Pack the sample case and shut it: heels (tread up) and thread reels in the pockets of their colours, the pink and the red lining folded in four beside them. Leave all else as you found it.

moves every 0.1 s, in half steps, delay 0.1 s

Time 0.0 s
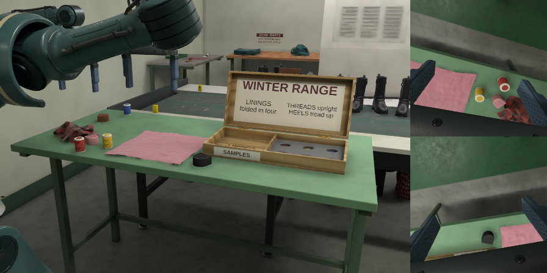C518 R467544480500600500405500532110e487502409 L402558539500600500405500532110e329511547

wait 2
L502502506502502499500
L503504515505502497500
L504506524509504496500
L506506532514506493500
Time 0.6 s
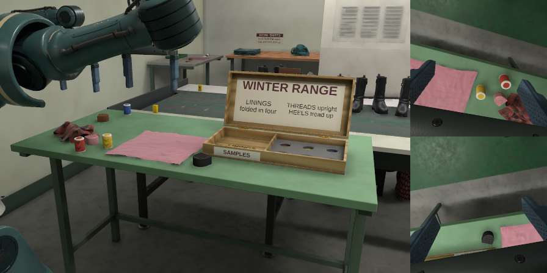C518 R467544480500600500405500532110e487502409 L403558542501600504406500533110e328511548

L509506542519510492500
L508506552522512493500
L509506561525514491500
L507504569529516490500
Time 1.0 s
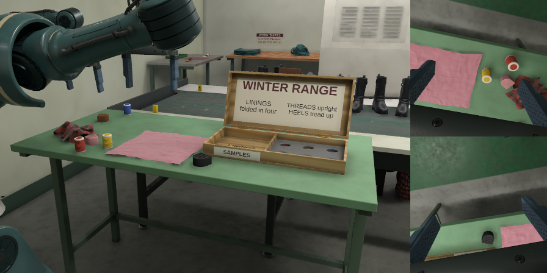C518 R467544480500600500405500532110e487502409 L404559550507598516408500540110e327511548

L508500578537520490500
L507494584541524492500
L507488587544528495500
L505482590549530499500e474506505
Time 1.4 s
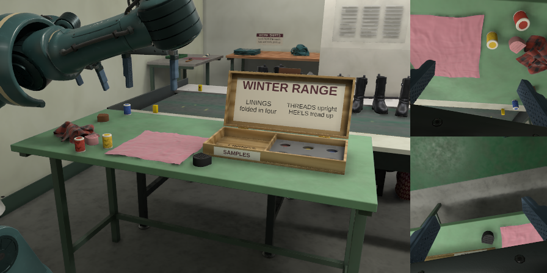C518 R467544480500600500405500532110e487502409 L406559569518588543417491555110e321511549

L506476592553532501500e474510505
L503472592557536506500e472506504
L501464585562538510500e469504504
L500456579565540515500e466504503
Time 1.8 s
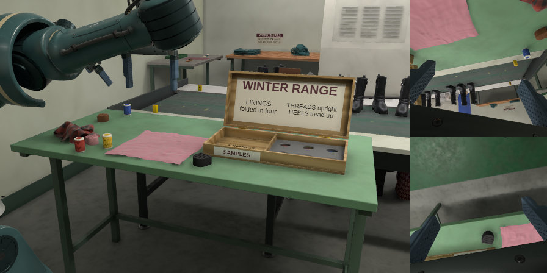C518 R467544480500600500405500532110e487502409 L407553588530566569434462565110e316513550

L500450569568542523500e468502502
L501448559572542529500e465506501
L502448547574544533500e465508501
L506450534576544539500e467504500
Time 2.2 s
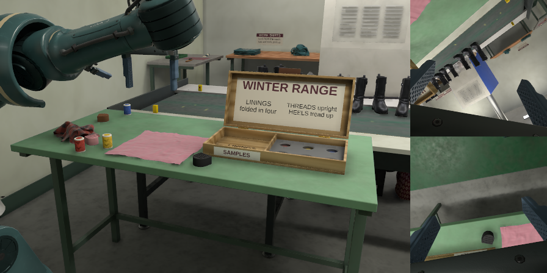C518 R467544480500600500405500532110e487502409 L407542601544534583466421551110e309514550

L512454521580546545500e468504499
L519458507586548554500e473502499
L524468493590550563500e474498498
L528482484595550571500e479494497
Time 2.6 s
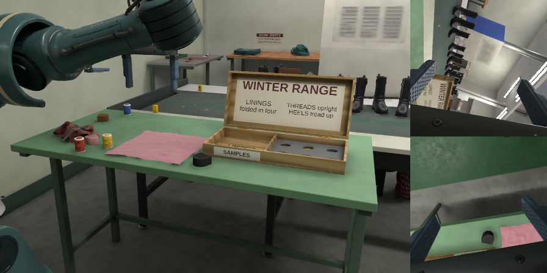C518 R467544480500600500405500532110e487503409 L410534603563509577506400507110e304514550

L525504476598548576500e482496498
L521524470601548580500e482498498
L511548469600548583500e482500498
L497568473601548584500e482502498
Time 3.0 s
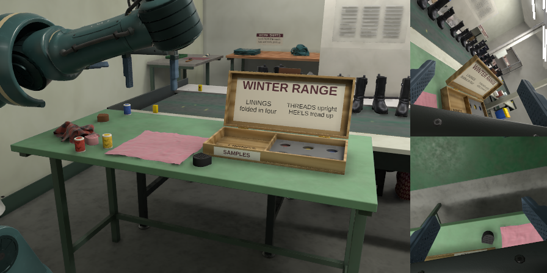C518 R467544480500600500405500532110e487503409 L415538598586506551546449428110e299513550

L481584479598546584500e484500498
L463598488594546584500
L450604500589546585500
L433606511585546585500
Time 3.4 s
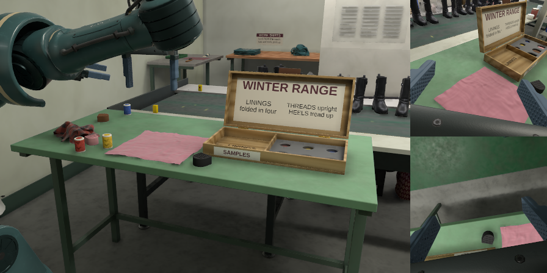C518 R467544480500600500405500532110e487503409 L408558595588533533522533408110e296513549

L419604522579546584500
L406598531572544584500
L398590538566542581500
L393576544559540579500e491492497
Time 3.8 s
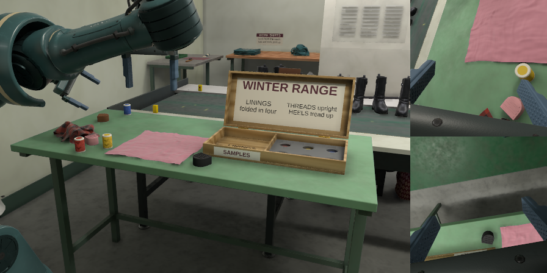C518 R467544480500600500405500532110e487503409 L389579601568565534461571441110e293511548

L389564547551538577500e489502498
L389550547543534572500e488498496
L395536548538532568500e493494497
L400526544532528563500e493494497
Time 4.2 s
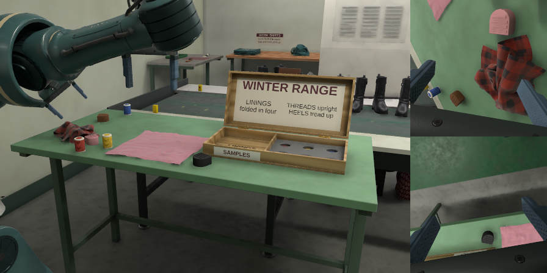C518 R467544480500600500405500532110e487503409 L366590611539581544417551479110e290511548

L408516542527524556500e494498499
L416510536521520551500e494500499
L430504532518516546500e493500497
L441500527515512538500
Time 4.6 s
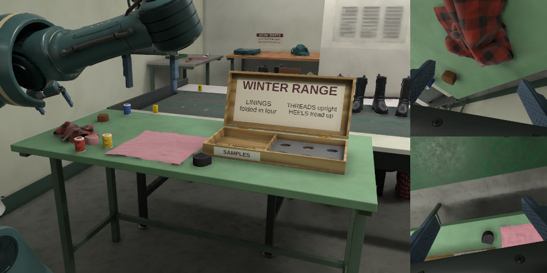C518 R467544480500600500405500532110e487503409 L348592619515583554402518500110e289511547

L454500521512510528500
L467498515507508522500
L479498509504504514500
L491498504
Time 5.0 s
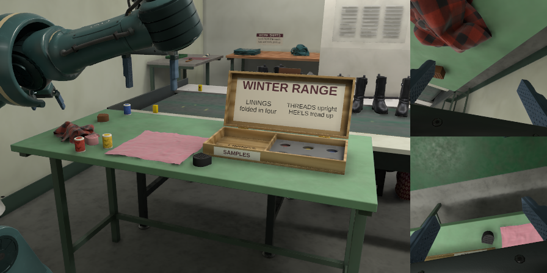C518 R467544480500600500405500532110e487503409 L340592622504581559400501506110e289510547

hold
L500500500500500500500
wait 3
R499502503501504502500
R499508506501508504500
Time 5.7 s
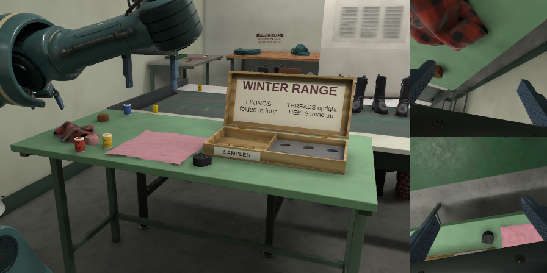C518 R467544480500600500405500533110e487503409 L340591622504581559400500506110e289510547

R498514511503514508500e508520504
R497518517505518511500e511532509 Le497506499
R495522522504524514500e514542510
R492528527502528518500e515548516
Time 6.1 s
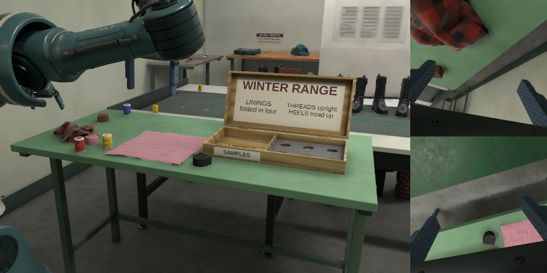C518 R466547482493600503410493543110e489507410 L340592622504581559400500506110e289510547

R486532533502532521500e517554525
R480536539501536523500e516560532
R475540545499538524500e514566536
R466544551496540527500e514568546
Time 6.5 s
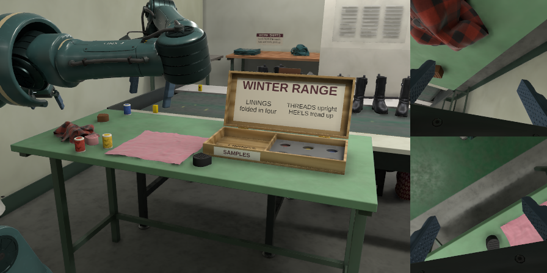C518 R462555491477597508428478566110e493522417 L340591622504581559400500506110e288511547

R458546556492540527500e509570557
R445546562487540528500e505572569
R433546566483540528500e500568577
R423544568480538525500e492564586
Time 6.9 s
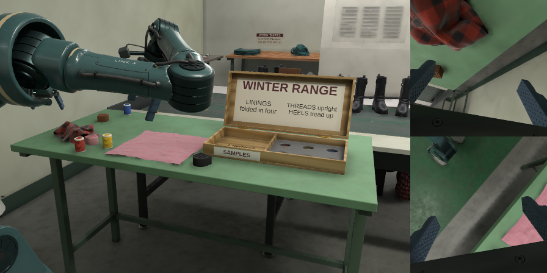C518 R454564502462592508452473583110e494533426 L340591622504581559400500506110e288511547

R411542568475536521500e486558595
R400538566473534518500e478550601
R389536564470532513500e471542608
R383532555469530508500e463532611
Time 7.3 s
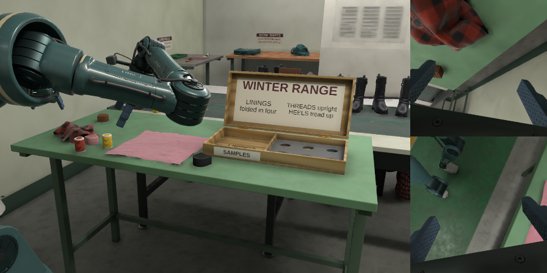C518 R435573516450587503479484596110e491546446 L340591622504581559400500506110e288511547

R376530548468528502500e456524611
R372528539469526497500e447512612
R374526530472524490500e440500609
R377526524476524485500e434492603
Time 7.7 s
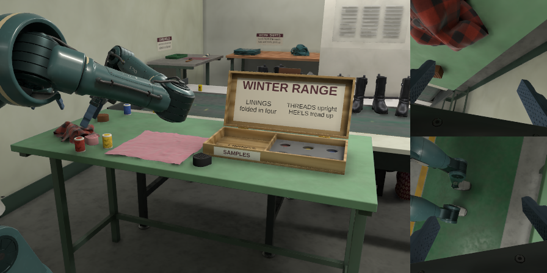C518 R409579526449586492498508600110e482551470 L340592622504581559400500506110e288511547

R380526514480524480500e428484598
R389526506483524478500e426476587
R402526500488522474500e425470578
R412526498491522472500e420468572
